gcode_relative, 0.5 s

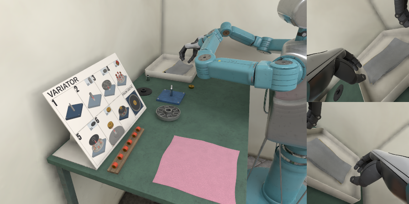R 727 -183 124, 29 6 -96, 93 20 29, 24, tips 15 27 124, 21 66 125, 4 66 125. L 684 13 124, 28 6 -96, -93 -21 -29, 24, tips 15 -27 125, 21 -66 125, 4 -66 125. Base. Camera -33 1075 565, 59 -63 -50, -73 -68 0

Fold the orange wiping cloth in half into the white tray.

T1 G91 G1 X0.0 Y0.0 Z0.0 A0.0 B0.0 C0.0 S24.3
M100 (base) -95.8 -32.5 -2.8
